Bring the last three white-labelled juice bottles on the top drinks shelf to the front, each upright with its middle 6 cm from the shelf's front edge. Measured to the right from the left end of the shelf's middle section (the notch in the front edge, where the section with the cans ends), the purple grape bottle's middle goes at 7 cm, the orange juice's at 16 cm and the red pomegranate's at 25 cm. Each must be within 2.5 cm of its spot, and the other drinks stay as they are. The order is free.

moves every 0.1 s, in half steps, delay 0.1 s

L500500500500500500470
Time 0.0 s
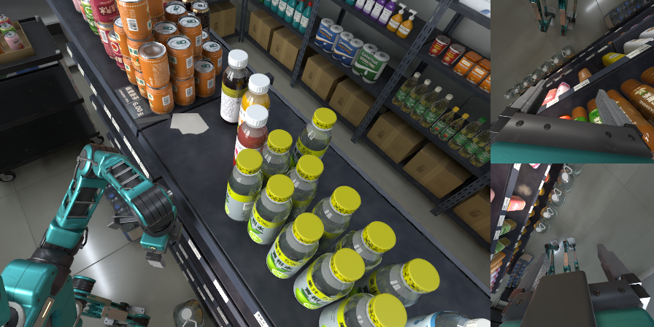C555 R479719193500600500486500401094e414677161 L469681308500600500514500599094e423660354

L499498497499506497500
L498496495501516494500
L495494493502526487500
L492490489502534483500
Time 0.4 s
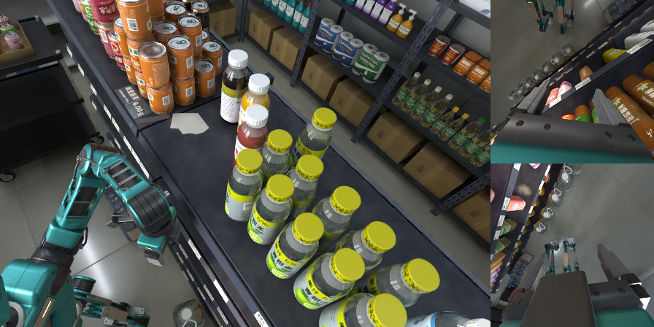C555 R479719193500600500486500401094e414677161 L469680307507600500529498596069e422660354

L489484490504540475500
L487480491508546466500
L486478493515546463500
L484474496518542460500
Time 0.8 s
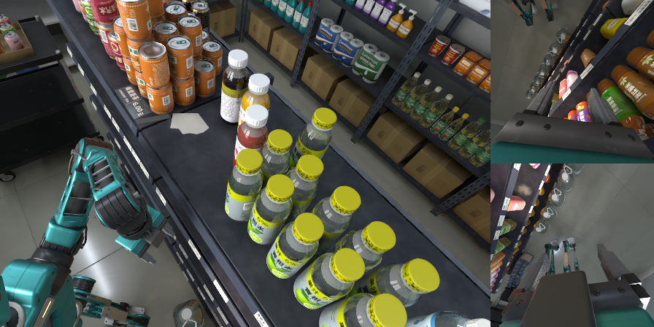C555 R479719193500600500486500401094e414677161 L466676305529596502554482583064e416660359

L486472502524540458500
L485472508531536457500
L486472513536534460500e475504519
L489468517539532464500e479506519
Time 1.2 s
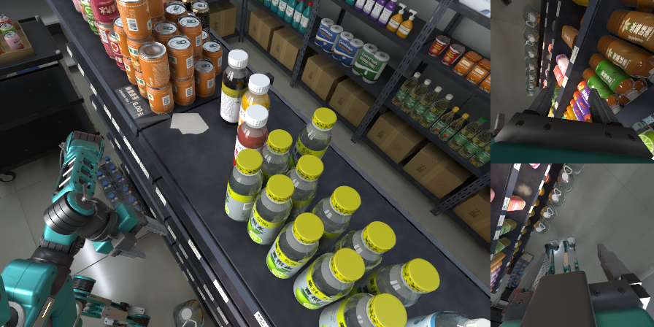C555 R479719193500600500486500401094e414677161 L463670307559580509563447557064e409660363

L494462521543530468500e479504514
L495456527549530471500
L497450528552528477500e469496509
L500442527554528483500e465492502
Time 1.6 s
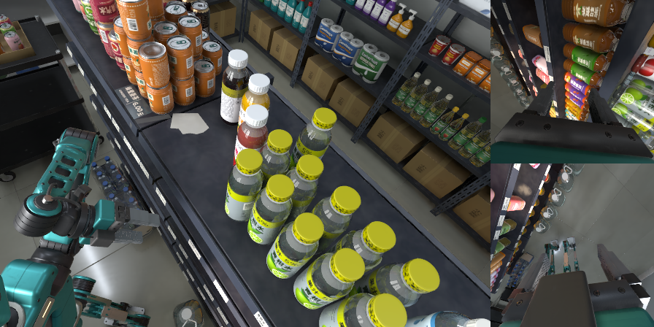C555 R479719193500600500486500401094e414677161 L462660312578560519557420518064e404661366

L502436523556528486500
L504432522557528489500
L509430522559526494500
L510428523560526497500
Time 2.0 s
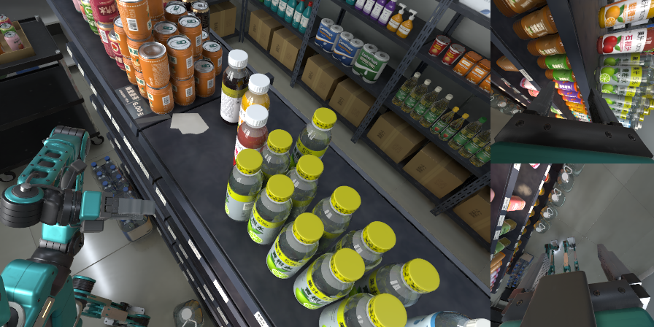C555 R479719193500600500486500401094e414677161 L463645318587544524549419470064e399659366

L518430527560524502500
L527436534559522503500
L543446540560520506500e513500496
L557456547563516510500e522500496
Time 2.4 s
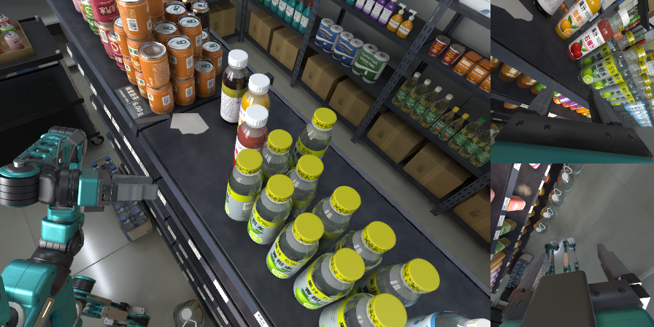C555 R479719193500600500486500401094e414677161 L469631325590535526542443429064e400658364

L568470546563510510500
L576484544559504508500e530504493
L572494535555498503500e532506494
L561500522545496500500
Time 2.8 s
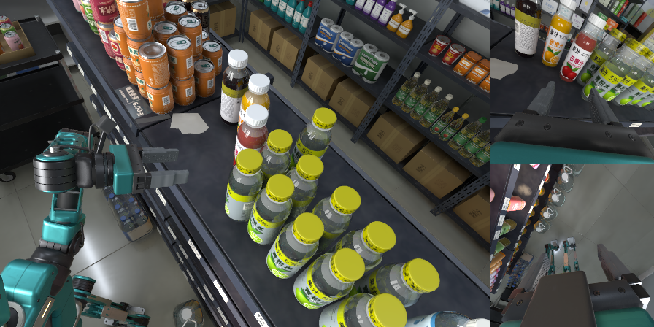C555 R479719193500600500486500401094e414677161 L486626335589525538543487410064e406659363

L544502511533496497500
L530502507524496497500
L519502503514498498500
hold
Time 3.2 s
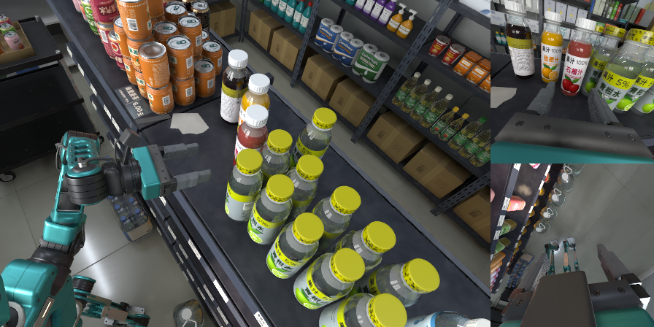C555 R479719193500600500486500401094e414677161 L492627336588518544544500410064e408659362

L498500499501500498500
L498500499
hold
R500496500 L500496500
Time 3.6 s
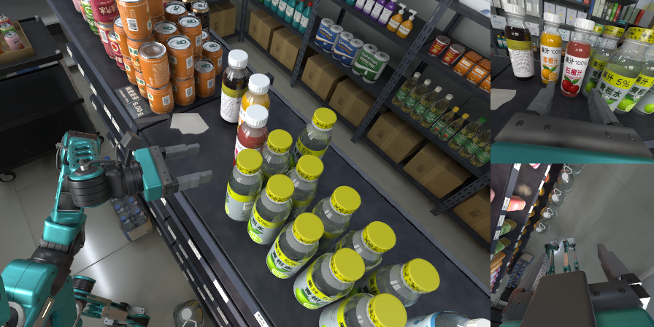C555 R479719193500600500486500401094e414677161 L492627336588517544544500410064e408659362

R500484500e500484500 L500486500e502486501
R500470500e500468500 L500470500e502470501
R500458500e500460500 L500458500e501460498
R500450500e501458503 L500450500e501456494
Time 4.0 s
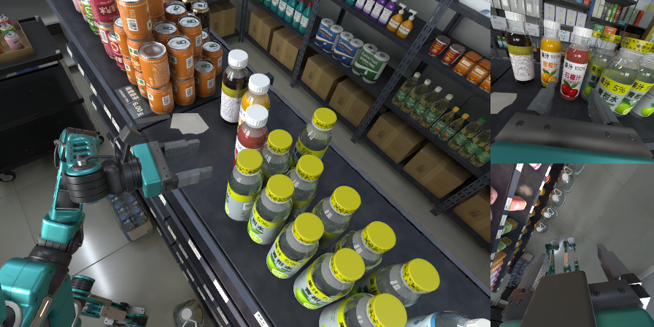C555 R479712193500600500486500401094e414671161 L492619336588517544544500410064e409653362

R500454500e501458503 L500454500e500456496
R500458500e500460500 L500458500e499458497
R500460500e500460500 L500460500e500460500
R500462500e500460500 L500462500e502460501
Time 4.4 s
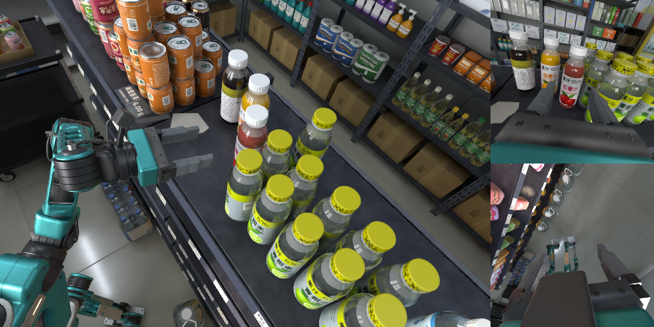C555 R479703193500600500486500401094e414662162 L492610336588517544544500410064e409644361

R500462500e500460500 L500462500e500460500
R500462500e500462500 L500460500e500460500
R500462500e500462500 L500460500e500460500
R500462500e500462500 L500462500e500460500
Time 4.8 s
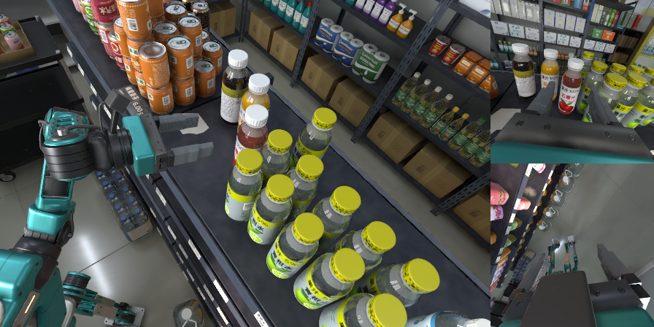C555 R479694193500600500486500401094e414653162 L492602336588517544544500410064e409635361

R500468500e499462497 L500470500e500464504
R500482500e500472496 L500482500e501474507
R501494498
hold
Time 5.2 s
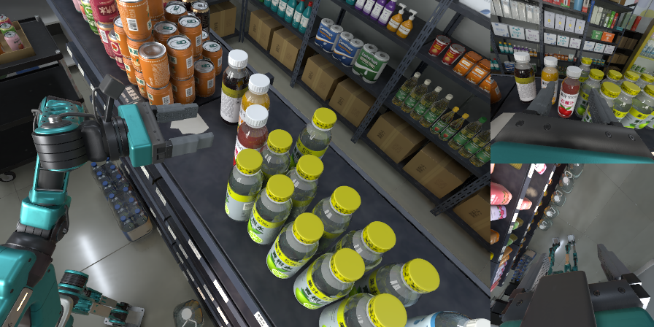C555 R479690193500600500486500401094e414647161 L492597336588517544544500410064e409629362

hold
R499498502
hold
L505500503
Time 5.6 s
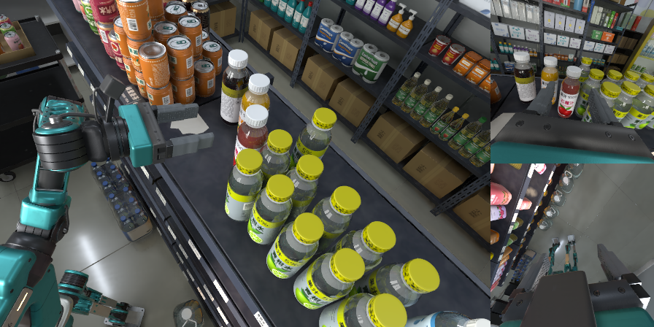C555 R479690193500600500486500401094e414647161 L492597336588517544544500410064e409630362

L519506507
L536510516
L551512524
L561510527
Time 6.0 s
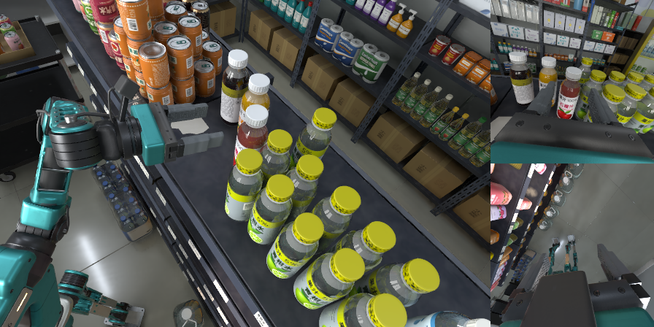C555 R479690193500600500486500401094e414647161 L499599339588517544544500410064e411631362

L566506529
L563504530500500500500
L557502529
L548500525
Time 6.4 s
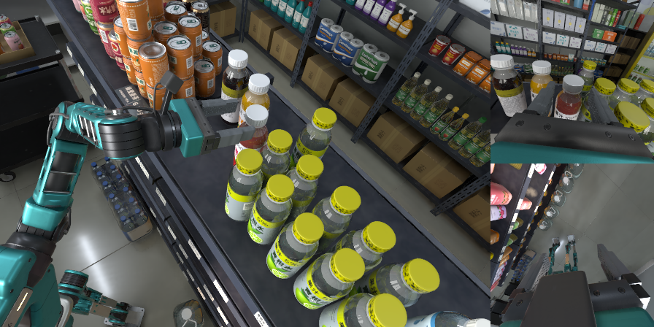C555 R479690193500600500486500401094e414647161 L513600346588518544545500411064e417632360

L536500516
L521500511
L509498505
hold
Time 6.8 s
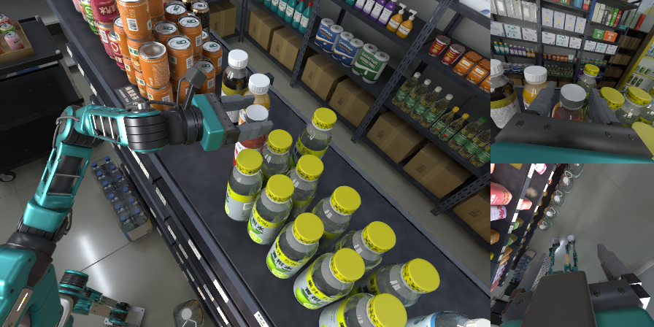C555 R479690193500600500486500401094e414647161 L519600349588517544545500410064e420633359

hold
L500500500500500500460
L499500502500500500460
L499500502500500500460
L500500500500500500460
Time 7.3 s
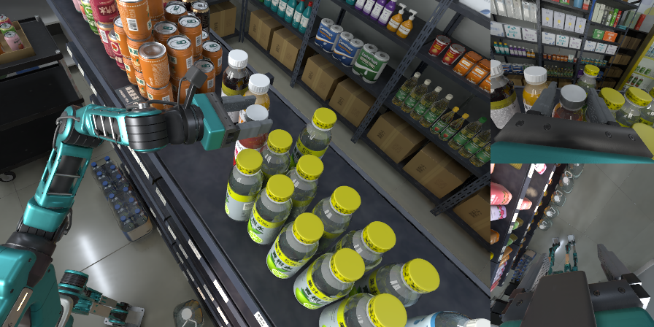C555 R479690193500600500486500401094e414647161 L519600349588517544544500410049e420633359

L500500500500500500460
L500500500500500500490
L500500500500500500490
L500496500500500500490
L500490500
